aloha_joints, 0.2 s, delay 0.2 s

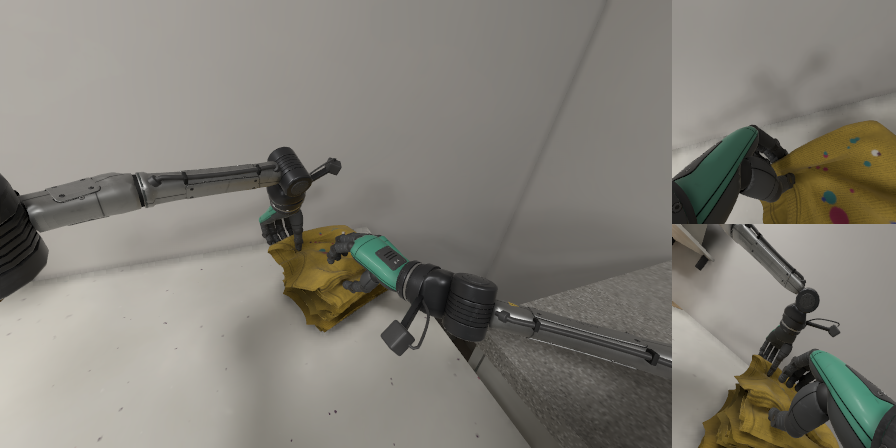R joints 71 60 -76 127 5 -27 73, 524 -27 946, 48 46 -75, 60 45 66, 38, tips 15 20 124, 21 73 125, 4 73 125, -13 74 121, -27 76 109. L joints 110 20 -104 73 73 -78 96, 651 73 917, -5 -18 -98, -79 -59 15, 7, tips 15 -36 124, 21 -58 125, 5 -58 125, -13 -59 122, -28 -60 109. Torso joints 202. Base. Head -2 22. Camera 173 -3 1271, 85 -3 -53, -3 -100 1
[1.919, 0.351, -1.811, 1.279, 1.270, -1.353, 1.668, 0.07, 0.015, -0.036, 0.124, 0.021, -0.058, 0.125, 0.005, -0.058, 0.125, -0.013, -0.059, 0.122, -0.028, -0.060, 0.109, 1.234, 1.046, -1.333, 2.208, 0.082, -0.463, 1.269, 0.39, 0.015, 0.020, 0.124, 0.021, 0.073, 0.125, 0.004, 0.073, 0.125, -0.013, 0.074, 0.121, -0.027, 0.076, 0.109, 0.202, 0.000, 0.000, 0.000, -0.034, 0.385]

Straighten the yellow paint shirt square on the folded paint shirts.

[1.919, 0.351, -1.812, 1.279, 1.269, -1.353, 1.668, 0.00, 0.015, -0.041, 0.123, 0.022, -0.056, 0.125, 0.004, -0.056, 0.125, -0.013, -0.059, 0.122, -0.028, -0.060, 0.109, 1.197, 1.031, -1.315, 2.203, 0.033, -0.464, 1.290, 0.39, 0.015, 0.021, 0.124, 0.022, 0.073, 0.125, 0.004, 0.073, 0.125, -0.013, 0.073, 0.121, -0.027, 0.076, 0.109, 0.202, 0.000, 0.000, 0.000, -0.034, 0.385]
